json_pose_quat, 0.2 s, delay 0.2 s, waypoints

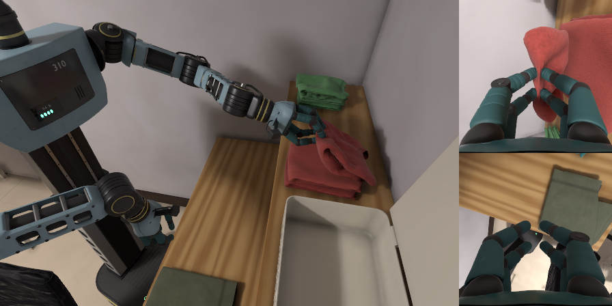R 459 -75 306, 8 24 -97, 52 -84 -16, 12, tips 19 -14 131, 19 14 131, -19 14 131, -19 -14 131. L 747 259 514, 92 24 -30, -29 -8 -95, 1, tips 19 13 129, 19 -3 131, -19 -2 131, -19 13 131. Base. Camera 816 -295 921, -39 63 -67, 87 49 -5
{"right": {"position": [0.459, -0.075, 0.306], "rotation": [0.105, -0.956, -0.263, -0.072], "gripper": 0.012, "thumb": [0.019, -0.014, 0.131], "index": [0.019, 0.014, 0.131], "middle": [-0.019, 0.014, 0.131], "ring": [-0.019, -0.014, 0.131]}, "left": {"position": [0.747, 0.259, 0.514], "rotation": [0.469, -0.638, 0.491, -0.362], "gripper": 0.001, "thumb": [0.019, 0.013, 0.129], "index": [0.019, -0.003, 0.131], "middle": [-0.019, -0.002, 0.131], "ring": [-0.019, 0.013, 0.131]}, "base": [0.000, 0.000, 0.000]}

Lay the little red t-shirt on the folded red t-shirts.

{"right": {"position": [0.459, -0.076, 0.306], "rotation": [0.104, -0.958, -0.257, -0.071], "gripper": 0.011}, "left": {"position": [0.727, 0.254, 0.488], "rotation": [0.446, -0.655, 0.505, -0.342], "gripper": 0.000, "thumb": [0.019, -0.009, 0.117], "index": [0.019, 0.032, 0.102], "middle": [-0.019, 0.035, 0.100], "ring": [-0.019, -0.025, 0.105]}}
